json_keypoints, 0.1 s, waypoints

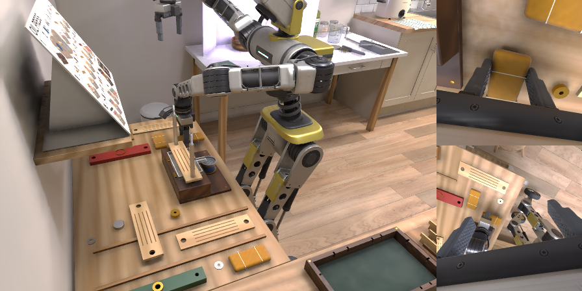R 360 -350 1192, 0 0 -100, -79 -61 0, 110. L 384 -108 838, 0 0 -100, 0 -100 0, 52. Base. Camera 650 957 1539, -30 -77 -56, -94 35 2
{"right": {"points": [360.2, -349.9, 1311.9, 411.5, -310.7, 1191.8, 308.5, -389.9, 1192.1]}, "left": {"points": [383.6, -107.5, 958.3, 383.9, -143.6, 838.4, 383.8, -72.0, 838.2]}, "base": [0.0, 0.0, 0.000]}

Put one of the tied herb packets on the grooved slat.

{"right": {"points": [360.2, -351.2, 1311.7, 411.1, -310.6, 1191.8, 308.7, -390.8, 1191.6]}, "left": {"points": [373.0, -86.4, 995.6, 377.7, -120.2, 875.6, 369.0, -53.1, 875.5]}}
